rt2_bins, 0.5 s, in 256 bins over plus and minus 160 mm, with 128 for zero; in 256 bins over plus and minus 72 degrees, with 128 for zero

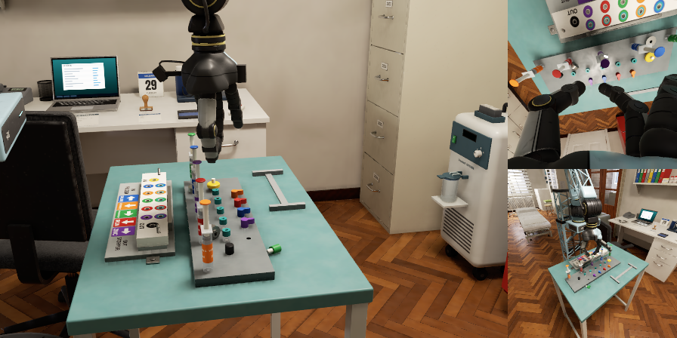R 573 -318 180, 1 0 -100, 37 93 0, 23, tips 0 -25 176, 30 122 159, 0 22 178, -30 124 157. Camera 395 -1228 466, 25 91 -34, 96 -27 -1

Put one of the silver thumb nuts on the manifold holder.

0 128 122 128 129 127 124 216 128 128 128 128 129 128 128 128 128 128 128 128
